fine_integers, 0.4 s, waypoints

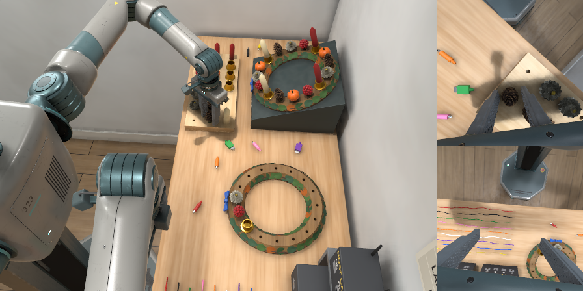R 412 -101 378, 0 0 -100, 0 100 0, 128. L 420 495 49, 0 0 -100, -80 60 0, 47. Base. Camera 578 -341 1091, -9 57 -82, 99 14 -1
41231,-10097,37770,13,-31393,25,12800,42020,49517,4931,13987,-28105,8,4663,0,0,0

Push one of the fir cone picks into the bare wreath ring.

41224,-10106,37772,13,-31388,9,12800,41924,49580,4897,13980,-28089,18,3830,-17,18,3
